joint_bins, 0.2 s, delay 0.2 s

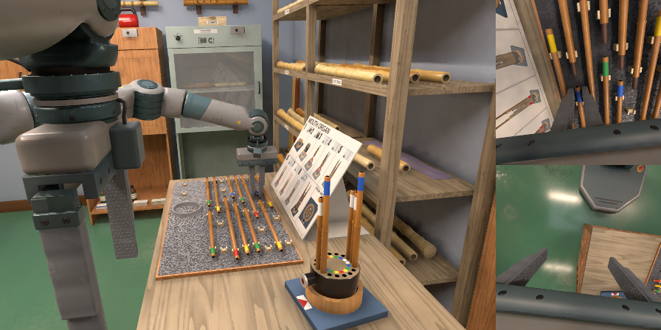R joints 111 50 -88 123 -68 97 -105, 469 -230 278, 0 0 -100, 0 100 0, 128. L joints 92 42 -115 50 -84 74 -82, 740 553 29, 0 17 -98, -100 0 0, 17. Torso joints 617. Base. Camera 567 -526 489, 13 94 -31, 99 -14 -3

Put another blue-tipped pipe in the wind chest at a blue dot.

128 128 128 128 128 128 128 255 128 128 128 128 128 128 128 0 128 128 128 128
